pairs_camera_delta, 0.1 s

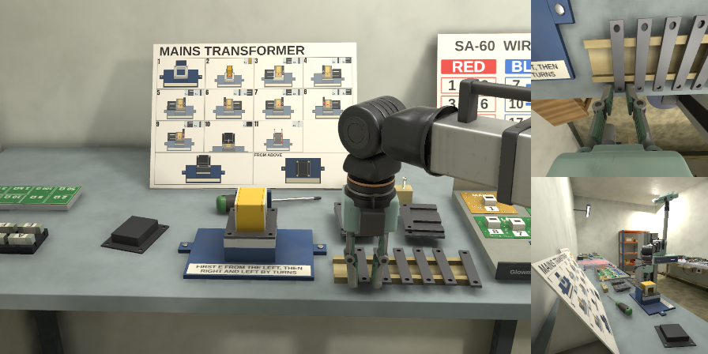R 144 142 838, 2 91 41, 100 1 -6, 22. Base. Camera 505, -2 -91 -41

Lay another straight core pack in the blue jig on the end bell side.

position x=+0 y=+0 z=+0 grip=-22 | base forward=+0 left=+0 turn_left=+0.0
